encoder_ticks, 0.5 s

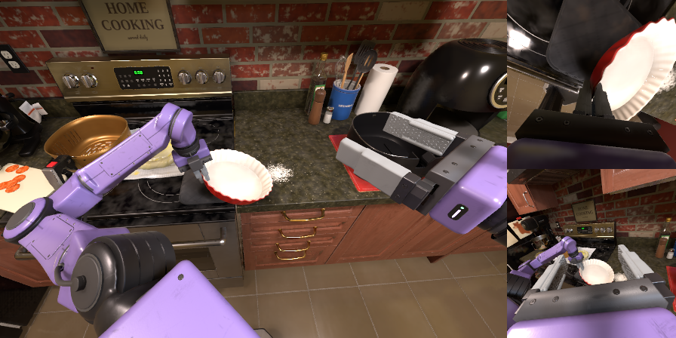R joints 125 51 87 130 88 10 29, 374 74 425, 25 97 -7, 97 -25 -1, 94. L joints 130 118 65 129 40 126 35, 335 454 103, 13 -7 -99, 90 -41 15, 9. Torso joints 785. Camera 112 54 587, 52 45 -72, 65 -76 0
3468,2624,3037,3532,3054,2167,2377,94,3525,3394,2782,3515,2507,3477,2447,9,785

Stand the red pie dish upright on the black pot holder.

3469,2626,3037,3535,3052,2168,2380,94,3452,3397,2864,3406,2542,3475,2137,0,785
